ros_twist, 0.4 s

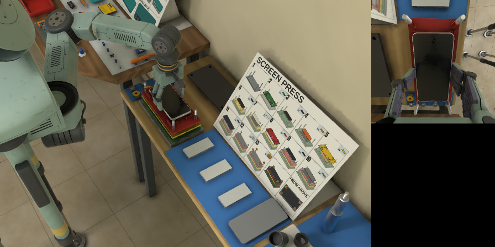R 587 47 90, 0 0 -100, -100 0 0, 77. Camera 154 -799 1099, 32 55 -77, 86 -51 -1

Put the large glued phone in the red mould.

twist: {linear: {x: -0.001, y: -0.002, z: -0.037}, angular: {x: 0.00, y: 0.00, z: 0.00}}
gripper: {position: 0.065}
